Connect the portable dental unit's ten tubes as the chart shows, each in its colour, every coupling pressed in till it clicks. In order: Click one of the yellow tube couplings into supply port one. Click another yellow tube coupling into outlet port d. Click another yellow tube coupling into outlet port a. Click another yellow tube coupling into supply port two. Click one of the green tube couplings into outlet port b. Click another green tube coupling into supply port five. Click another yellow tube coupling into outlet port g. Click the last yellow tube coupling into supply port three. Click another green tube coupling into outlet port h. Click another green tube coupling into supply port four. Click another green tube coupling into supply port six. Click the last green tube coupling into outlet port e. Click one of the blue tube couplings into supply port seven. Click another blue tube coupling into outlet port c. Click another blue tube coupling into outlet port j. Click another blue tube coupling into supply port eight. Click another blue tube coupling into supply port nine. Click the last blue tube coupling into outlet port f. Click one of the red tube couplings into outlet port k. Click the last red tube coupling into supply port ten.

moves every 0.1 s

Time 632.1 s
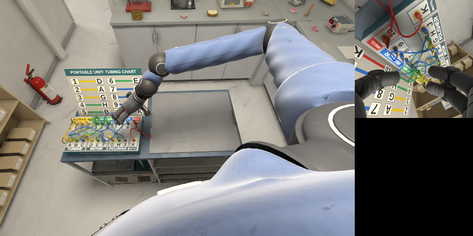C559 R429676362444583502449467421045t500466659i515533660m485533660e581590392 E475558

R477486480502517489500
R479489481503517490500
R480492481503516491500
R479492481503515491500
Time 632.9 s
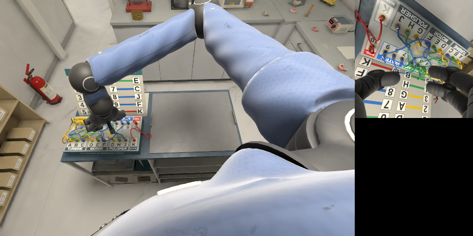C559 R414669349470591529413487453045t500466659i515533660m485533660e516575396 E475558

R483493484505513495500e421438484
R483493484505513495500e423440476
R484494485505513495500e427444470
R484494486506513496500e433452464
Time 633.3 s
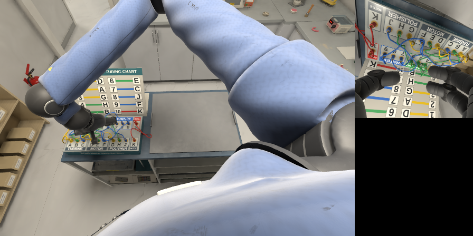C559 R407667343482590540405494470045t500466659i515533660m485533660e482549386 E475558

R484494485506513497500e437458459
R484493485506513497500e441462455
R483493485507513497500e445466452
R483493484506511498500e452473452
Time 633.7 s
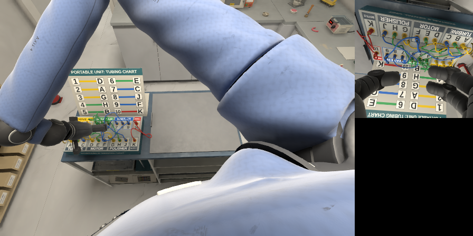C559 R400664336496585552400500492045t500466659i515533660m485533660e450528360 E475558

R482493483505509499500e461480457
R486494487504506499500e473487468
hold
R500499499500501500500
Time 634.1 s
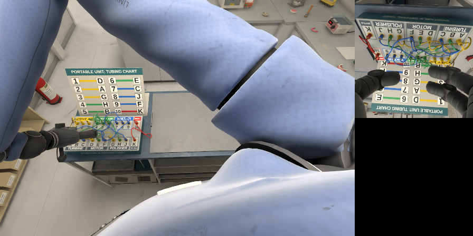C559 R395663333501583556400501499045t500466659i515533660m485533660e443525352 E475558

R502499500
hold
hold
hold
